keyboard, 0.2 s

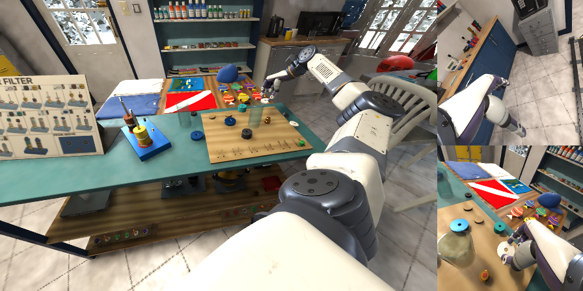R 236 331 686, -26 95 -18, -57 0 82, 16, tips 15 24 124, 15 67 126, 7 44 64, -10 42 57, -22 41 52. L -569 240 -544, 0 100 0, 64 0 77, 96, tips 15 12 123, 21 -106 124, 4 -106 125, -13 -107 122, -28 -104 102. Base. Head -43 44. Camera 445, 0 69 72, 100 0 0

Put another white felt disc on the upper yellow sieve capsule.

R> a37 r25 s16 i1 x15 thumb 0 2 -1 index 0 -2 -1 middle 0 1 -1
